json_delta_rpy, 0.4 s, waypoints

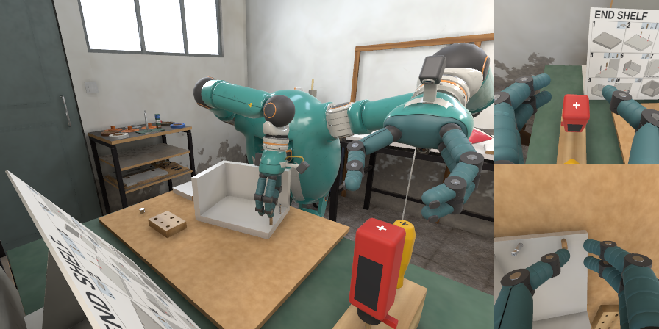R 498 167 83, 16 -3 -99, 98 10 16, 16, tips 0 -17 145, 12 16 146, -12 16 146. L 707 424 273, 84 -21 -50, -24 -97 0, 61, tips 0 40 145, 12 -39 146, -12 -39 146. Base. Camera 1002 434 391, -79 -51 -32, -54 84 -3

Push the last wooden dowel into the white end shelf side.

{"right": {"position": {"x": 2.8, "y": 1.8, "z": -11.9}, "rotation": {"roll": 2.3, "pitch": 0.7, "yaw": 0.3}, "thumb": {"thumb_x": 0.0, "thumb_y": -0.1, "thumb_z": 0.0}, "index": {"index_x": 0.0, "index_y": 0.1, "index_z": 0.0}, "middle": {"middle_x": 0.0, "middle_y": -0.4, "middle_z": 0.2}}, "left": {"position": {"x": -0.2, "y": 0.2, "z": 0.1}, "thumb": {"thumb_x": 0.0, "thumb_y": 0.8, "thumb_z": -0.1}, "index": {"index_x": 0.0, "index_y": -0.4, "index_z": 0.0}, "middle": {"middle_x": 0.0, "middle_y": -0.4, "middle_z": 0.0}}}
